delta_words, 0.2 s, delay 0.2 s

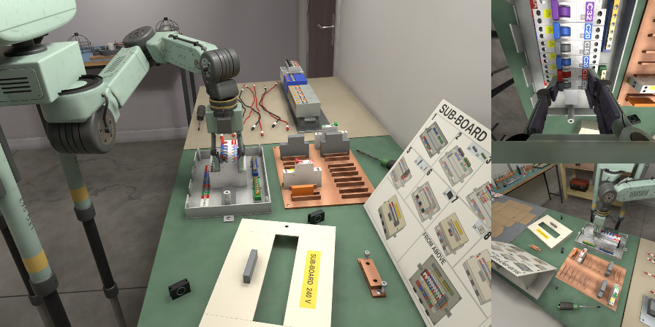R -71 450 862, 0 100 0, 100 0 3, 44. Base. Camera 527, -3 47 88, 100 6 0

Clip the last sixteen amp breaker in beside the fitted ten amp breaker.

R down 21 tipaway 0 close 9 B500500500
